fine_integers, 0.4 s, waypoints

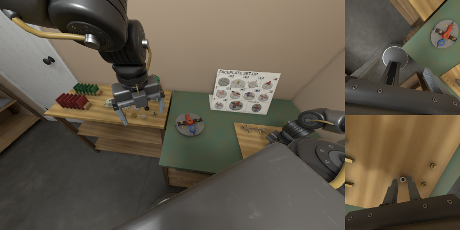R 158 -654 38, 0 0 -100, -100 2 0, 24. L 383 -44 389, 0 0 -100, 0 -100 0, 110. Base. Camera 121 -31 673, 60 -26 -76, -40 -92 0
15807,-65414,3773,-22012,22401,17,2368,38331,-4448,38900,31407,6,-6,11000,0,0,0

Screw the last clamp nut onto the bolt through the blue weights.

15808,-65479,2413,-22007,22410,12,2368,38389,-4474,38882,31412,8,1,11000,-5,0,-5
